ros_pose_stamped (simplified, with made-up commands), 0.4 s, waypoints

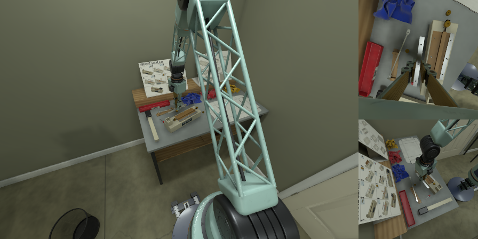R 824 -114 115, -1 -1 -100, -96 -27 1, 15. Camera 55 180 792, 65 -26 -71, -37 -93 0
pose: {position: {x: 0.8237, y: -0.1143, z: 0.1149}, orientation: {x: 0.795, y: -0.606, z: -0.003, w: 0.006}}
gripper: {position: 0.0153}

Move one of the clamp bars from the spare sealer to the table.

pose: {position: {x: 0.8376, y: -0.0996, z: 0.0527}, orientation: {x: 0.796, y: -0.605, z: 0.000, w: -0.001}}
gripper: {position: 0.0083}
